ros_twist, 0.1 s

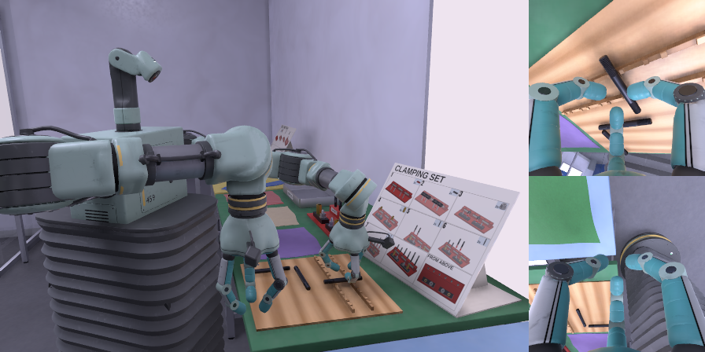R 481 -302 160, 1 0 -100, -100 8 -1, 25, tips 0 -21 147, 18 11 147, -18 10 147. L 573 88 41, -13 22 -97, 47 -84 -26, 28, tips 0 22 133, 19 -11 132, -19 -11 132. Base. Camera 707 -835 486, -34 92 -20, 94 34 -3

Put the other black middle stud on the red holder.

right_twist: {linear: {x: 0.000, y: 0.000, z: 0.000}, angular: {x: 0.00, y: 0.00, z: 0.00}}
right_gripper: {position: 0.026}
right_thumb: {thumb_x: 0.000, thumb_y: 0.000, thumb_z: 0.000}
right_index: {index_x: 0.000, index_y: 0.000, index_z: 0.000}
right_middle: {middle_x: 0.000, middle_y: 0.000, middle_z: 0.000}
left_twist: {linear: {x: 0.003, y: 0.008, z: -0.022}, angular: {x: 0.00, y: 0.00, z: 0.00}}
left_gripper: {position: 0.028}
left_thumb: {thumb_x: 0.000, thumb_y: 0.000, thumb_z: 0.000}
left_index: {index_x: 0.000, index_y: 0.000, index_z: 0.000}
left_middle: {middle_x: 0.000, middle_y: 0.000, middle_z: 0.000}
cmd_vel: {linear: {x: 0.000, y: 0.000}, angular: {z: 0.00}}
